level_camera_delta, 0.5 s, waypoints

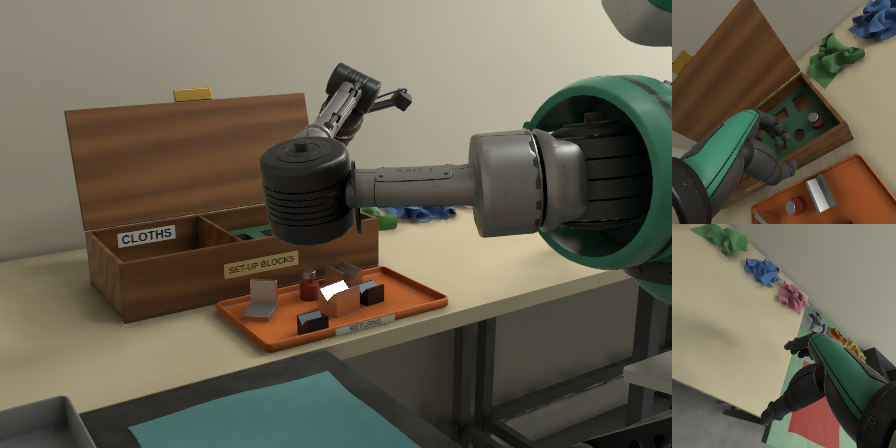R 564 300 1347, 0 100 0, -50 0 87, 96, tips 15 -12 123, 21 106 124, 4 106 125, -13 107 122, -28 104 102. L -19 299 1193, 0 100 1, 53 1 -85, 31, tips 15 -24 124, 24 -70 125, 6 -69 125, -10 -40 66, -21 -39 59. Base. Camera 434, 0 27 96, 100 1 0

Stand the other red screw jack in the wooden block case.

R500500500 L475508420499500500499t500500500i500501500m500500500r500500500l500500499 B500500500
